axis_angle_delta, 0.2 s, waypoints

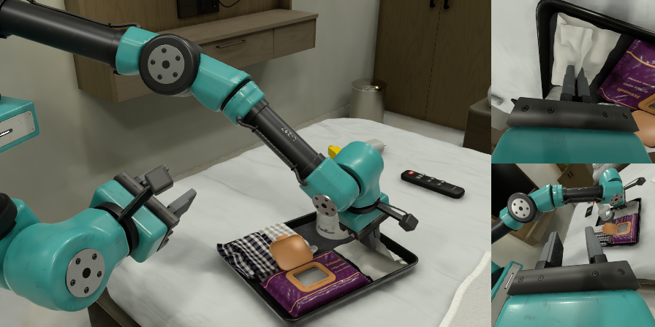R 641 3 836, 8 100 0, 86 -7 -50, 40. L 834 412 556, 16 25 -96, -49 -82 -30, 2. Camera 999 -498 1170, -40 81 -44, 90 43 -2

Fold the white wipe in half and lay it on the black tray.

left position: 0.0 0.0 0.0; gripper: 0.0
